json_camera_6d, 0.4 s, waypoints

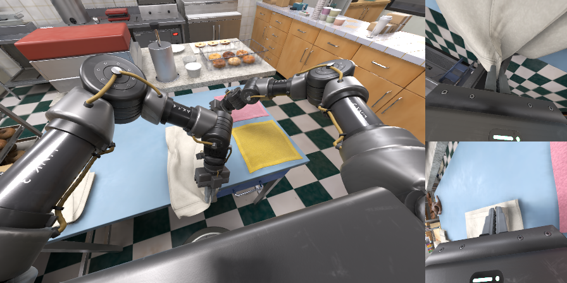R -21 -144 775, -63 21 75, 78 17 61, 3. L -13 206 512, -13 94 33, 91 -2 42, 3. Base. Head -14 52. Camera 1413, 0 -62 -78
{"right": {"position": [-0.021, -0.144, 0.775], "rotation": [-0.001, -0.964, 0.267, 0.777, 0.167, 0.606], "gripper": 0.003}, "left": {"position": [-0.013, 0.206, 0.512], "rotation": [-0.398, -0.350, 0.848, 0.909, -0.023, 0.417], "gripper": 0.003}, "base": [0.000, 0.000, 0.000], "head": [-0.250, 0.902]}

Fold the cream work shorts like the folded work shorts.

{"right": {"position": [-0.010, -0.132, 0.794], "rotation": [-0.002, -0.956, 0.292, 0.765, 0.187, 0.617], "gripper": 0.003}, "left": {"position": [-0.004, 0.214, 0.524], "rotation": [-0.409, -0.349, 0.843, 0.900, -0.004, 0.436], "gripper": 0.000}, "base": [0.000, 0.000, 0.000], "head": [-0.250, 0.902]}
